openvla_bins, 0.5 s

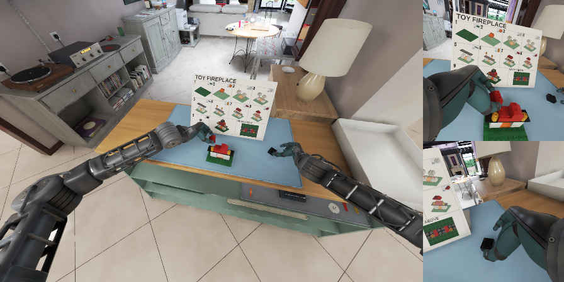R 330 43 690, -46 7 88, 74 -52 43, 35, tips 15 12 124, 15 81 125, 6 43 74, -10 40 66. L 1 -13 654, 68 48 55, -5 78 -62, 14, tips 15 -27 124, 15 -67 125, 7 -45 63, -10 -42 56. Base. Camera 617, 0 -63 -78

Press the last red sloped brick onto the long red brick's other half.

128 128 128 128 128 128 94 128 128 128 128 128 128 128 128 128 128 128 128 143 148 124 128 150 154 0 127 127 127 128 128 128 128 128 128 127 127 127 128 128 128
